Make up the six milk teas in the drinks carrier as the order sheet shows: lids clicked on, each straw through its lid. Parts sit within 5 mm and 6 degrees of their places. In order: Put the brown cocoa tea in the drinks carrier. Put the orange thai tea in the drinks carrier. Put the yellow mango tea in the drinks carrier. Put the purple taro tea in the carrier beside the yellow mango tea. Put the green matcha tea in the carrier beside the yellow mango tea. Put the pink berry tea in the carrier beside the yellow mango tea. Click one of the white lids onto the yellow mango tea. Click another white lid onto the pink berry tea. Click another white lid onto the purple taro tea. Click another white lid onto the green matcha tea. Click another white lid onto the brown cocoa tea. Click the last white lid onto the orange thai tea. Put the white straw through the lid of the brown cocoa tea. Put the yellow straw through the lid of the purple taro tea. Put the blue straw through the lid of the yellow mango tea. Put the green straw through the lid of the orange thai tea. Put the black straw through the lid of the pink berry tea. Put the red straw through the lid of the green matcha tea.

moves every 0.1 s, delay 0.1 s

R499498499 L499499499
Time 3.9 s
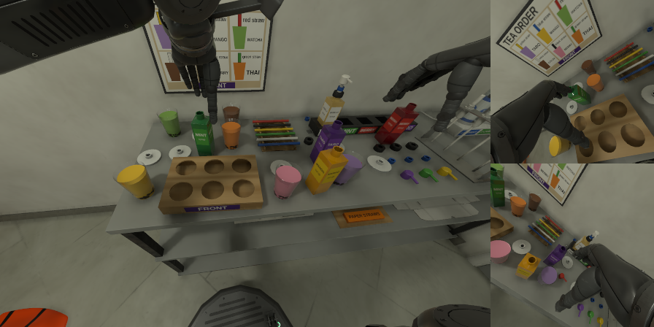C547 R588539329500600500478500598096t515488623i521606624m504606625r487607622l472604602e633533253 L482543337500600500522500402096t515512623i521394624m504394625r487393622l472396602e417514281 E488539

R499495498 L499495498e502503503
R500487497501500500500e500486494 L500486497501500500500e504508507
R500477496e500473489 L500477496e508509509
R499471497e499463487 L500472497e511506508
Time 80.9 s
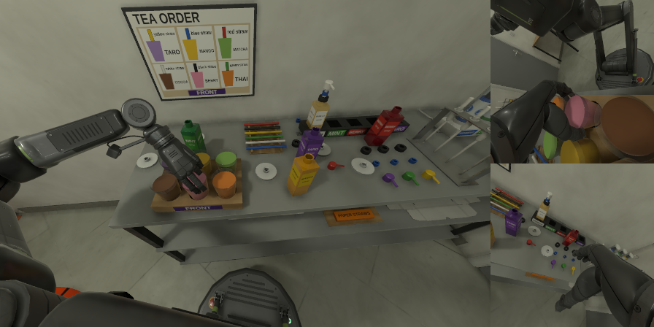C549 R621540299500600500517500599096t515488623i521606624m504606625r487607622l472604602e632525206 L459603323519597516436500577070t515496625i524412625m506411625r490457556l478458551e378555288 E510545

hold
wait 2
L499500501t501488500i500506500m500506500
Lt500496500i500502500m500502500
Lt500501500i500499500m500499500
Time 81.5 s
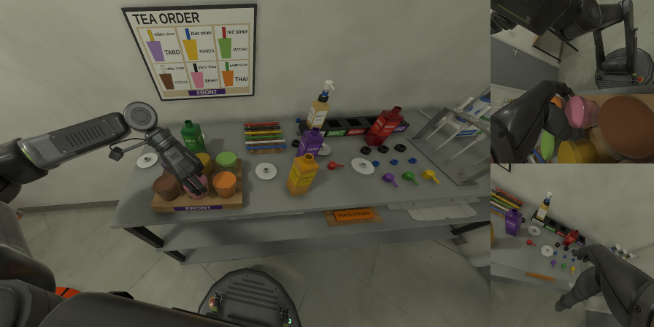C549 R621540299500600500517500599096t515488623i521606624m504606625r487607622l472604602e631525206 L459605323519597516436500577070t514496625i524411625m506411625r490457556l478458551e378556288 E510545

Lt500501500i500499500m500499500
L500500500500500501500t500502500i500498500m500498500
L500499500t500502500i500498500m500498500
L500491499t500505500i500493500m500494500r500501501l500501501
L499481500t501510499i500489500m500489500r500503503l500502504e499492500
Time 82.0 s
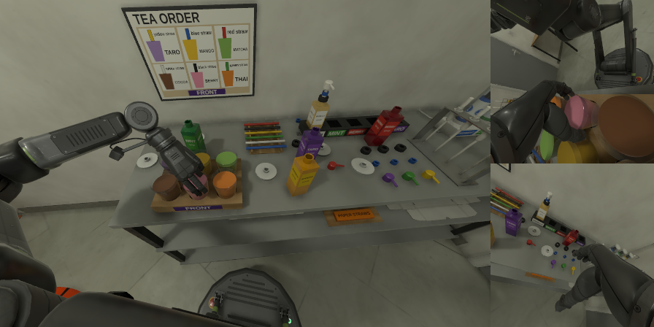C549 R621540299500600500517500599096t515488623i521606624m504606625r487607622l472604602e632525206 L459605323518597516436499577075t514499624i524409625m506408625r490457556l478458551e379556288 E510545

L499471500t501508500r500502506l500501503e499489500
L499464500l501502503e500489501
L500456500r500500503l501501504e502488503
L500452500r500500502e503486504
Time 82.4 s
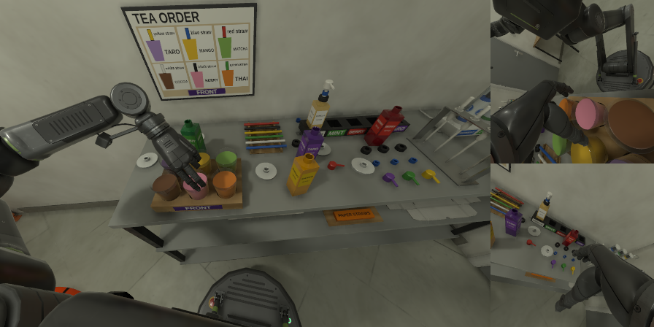C549 R621539299500600500517500599096t515488623i521606624m504606625r487607622l472604602e631524206 L458592323518597516436499577096t515509624i524398625m506398625r490460562l478461555e378552288 E510545

L500450500r500500502l500499503
L500452500r500500502l500500502
L500463500r500500502
L500474500r500500502
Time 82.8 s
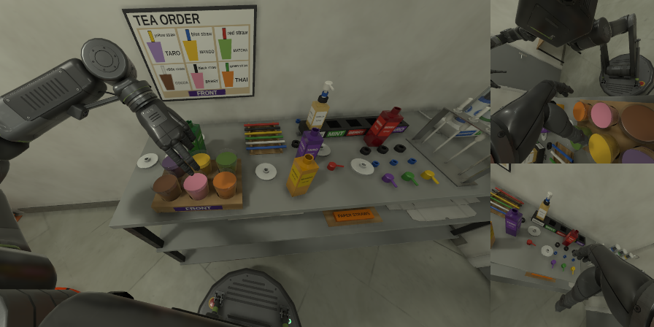C549 R621540299500600500517500599096t515488623i521606624m504606625r487607622l472604602e632525206 L459573323518597516436499577096t515508624i524398625m506397625r490460564l478461559e380547291 E510545

L499487500
hold
hold
hold
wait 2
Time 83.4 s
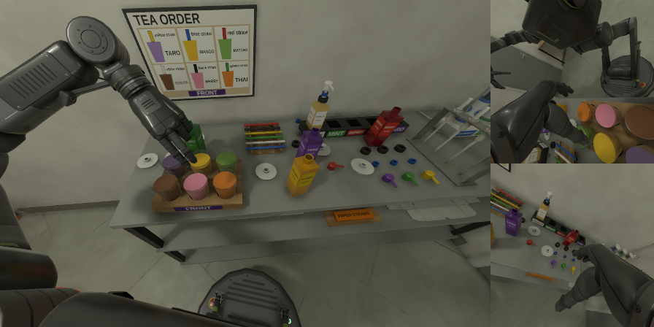C549 R621540299500600500517500599096t515488623i521606624m504606625r487607622l472604602e632525206 L458568323518597516436499577096t515508624i524398625m506397625r490460566l478461560e381545292 E510545

hold
L500500500
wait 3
R499502500e500503501 L499502501e500506502
R500508501e500510502 L500509501e503523506
R500518502499500500500e501521505 L500518501499500500500e505541511
R500525503e503530506 L500525501e506551513
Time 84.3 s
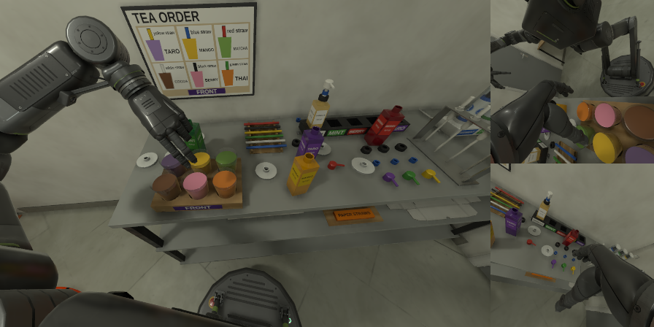C549 R621540299500600500517500599096t515488623i521606624m504606625r487607622l472604602e632526206 L458568323518597516436499577096t515508624i524398625m506397625r490460566l478461560e381548293 E510545

R500530502e505537507 L499530502499500500500e506554512
R500526501e505536507 L500527501e505547510
R499522500e504533507 L500523500e505541509
R499518499e503530507 L499519499e505537510
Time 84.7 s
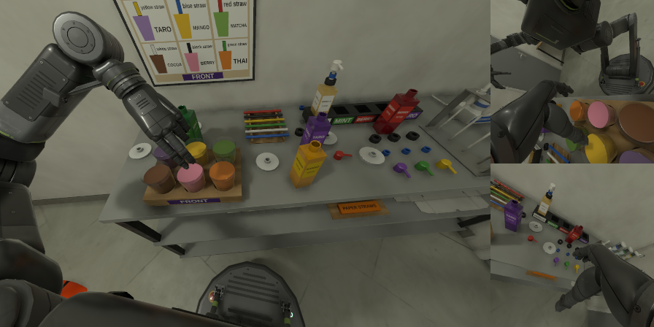C552 R621541294500600499517501599096t515488623i521606624m504606625r487607622l472604602e632528203 L458569318518597514436501577096t515508624i524398625m506397625r490460566l478461560e383557291 E510545

R499519498e503532507 L499519499e507540512
R499516498e502530507 L499515499e509540514
R499508498e501520504 L499508498501500500500e510533514
R499500497501500500500e499508501 L499501498e508519509
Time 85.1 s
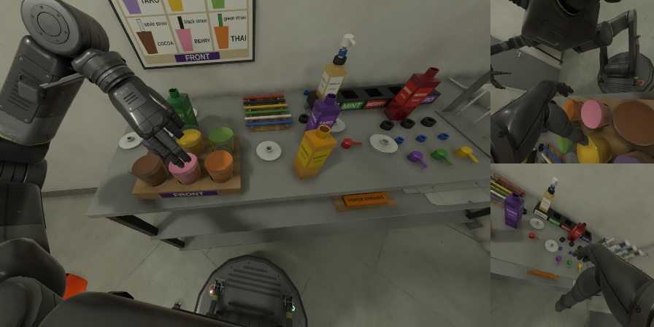C554 R619538288500600499517501599096t515488623i521606624m504606625r487607622l472604602e633530200 L456566312518597515436500576096t515508624i524398625m506397625r490460566l478461560e384562290 E510545

Re499500499
hold
hold
hold
